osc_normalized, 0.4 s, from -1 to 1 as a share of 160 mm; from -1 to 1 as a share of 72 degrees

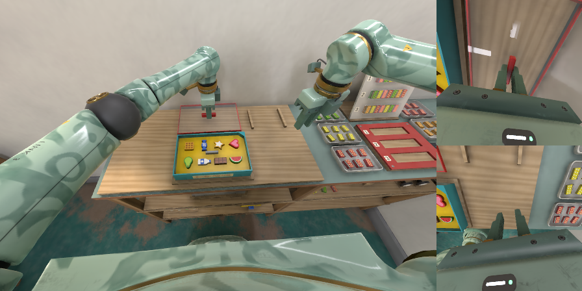R 453 -293 146, 0 0 -100, 25 -97 0, 25. L 608 2 58, 1 0 -100, 100 0 1, 11. Base. Camera 160 -5 487, 56 -4 -83, -7 -100 0

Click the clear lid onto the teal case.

[0.000, 0.000, 0.000, 0.000, 0.000, 0.000, 0.55, -0.338, -0.011, 0.256, 0.000, 0.000, 0.000, 1.00, 0.000, 0.000, 0.000]
